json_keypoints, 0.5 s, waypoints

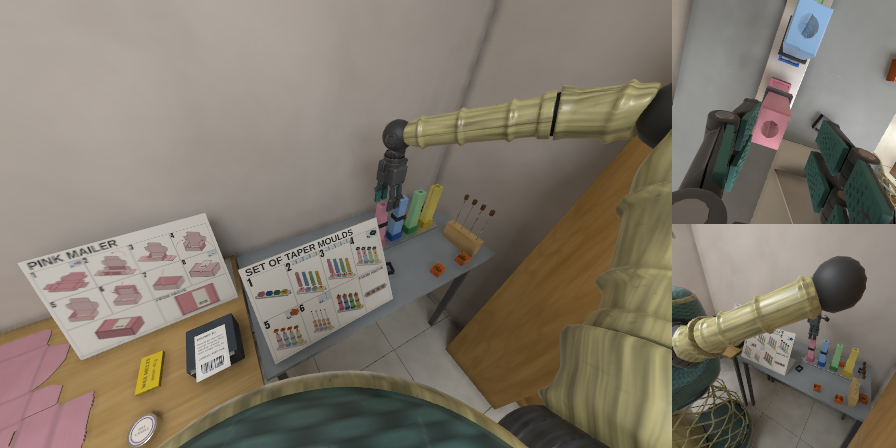R 749 -286 248, 1 -2 -100, -92 -38 0, 52. Base. Camera 134 -12 721, 73 -11 -67, -15 -99 0
{"arm": {"points": [747.6, -283.6, 368.0, 782.0, -272.3, 248.1, 715.5, -299.8, 248.0]}, "base": [0.0, 0.0, 0.000]}

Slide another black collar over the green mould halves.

{"arm": {"points": [663.3, -316.0, 325.9, 685.3, -287.5, 205.9, 643.1, -345.8, 205.9]}}
